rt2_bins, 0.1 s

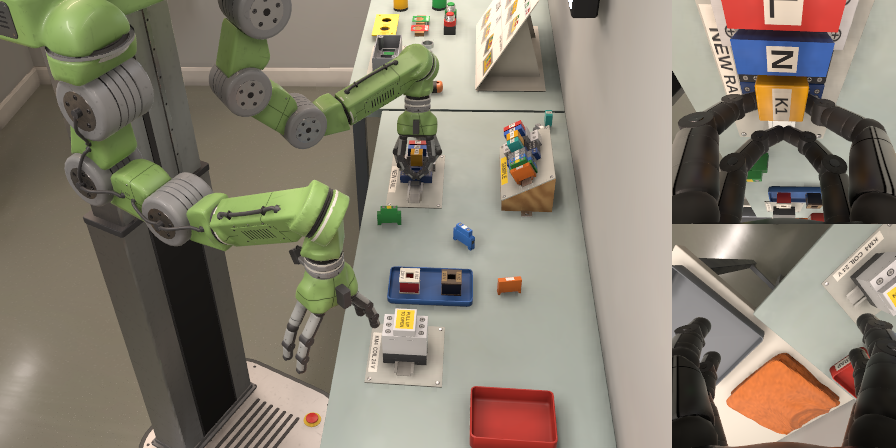R 486 -207 193, 0 0 -100, 35 94 0, 126, tips 18 -74 147, 18 74 147, -18 74 147, -18 -74 147. L 287 457 45, 11 -25 -96, 91 41 0, 27, tips 18 19 146, 18 -24 146, -18 -4 146, -18 5 146. Base. Camera 1037 -947 1142, -46 64 -62, 84 53 -7

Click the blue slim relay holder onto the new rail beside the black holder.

0 128 127 128 128 128 128 0 128 128 128 128 128 128 128 128 128 128 128 128 127 127 125 128 128 128 230 128 128 128 128 128 128 128 128 128 128 128 128 128 128 128
